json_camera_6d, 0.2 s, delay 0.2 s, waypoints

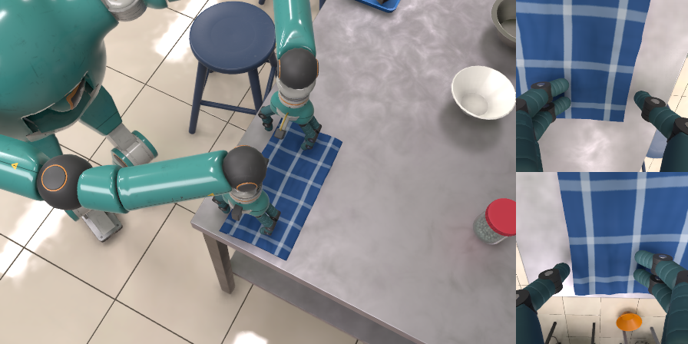R -24 91 992, -1 41 91, 92 37 -15, 72, tips 0 -45 146, 12 44 146, -12 44 146. L 66 -85 1070, -2 41 91, -91 -38 15, 72, tips 0 45 146, 12 -44 146, -12 -44 147. Camera 1723, 0 -41 -91
{"right": {"position": [-0.024, 0.091, 0.992], "rotation": [0.398, -0.833, 0.385, 0.918, 0.366, -0.155], "gripper": 0.072, "thumb": [0.000, -0.045, 0.146], "index": [0.012, 0.044, 0.146], "middle": [-0.012, 0.044, 0.146]}, "left": {"position": [0.066, -0.085, 1.070], "rotation": [-0.407, 0.828, -0.386, -0.913, -0.377, 0.154], "gripper": 0.072, "thumb": [0.000, 0.045, 0.146], "index": [0.012, -0.044, 0.146], "middle": [-0.012, -0.044, 0.147]}}

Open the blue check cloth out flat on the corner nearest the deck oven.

{"right": {"position": [-0.024, 0.094, 0.997], "rotation": [0.399, -0.835, 0.379, 0.917, 0.367, -0.155], "gripper": 0.072, "thumb": [0.000, -0.045, 0.146], "index": [0.012, 0.044, 0.147], "middle": [-0.012, 0.044, 0.146]}, "left": {"position": [0.066, -0.083, 1.076], "rotation": [-0.407, 0.828, -0.385, -0.913, -0.377, 0.155], "gripper": 0.073, "thumb": [0.000, 0.045, 0.145], "index": [0.012, -0.044, 0.147], "middle": [-0.012, -0.044, 0.147]}}
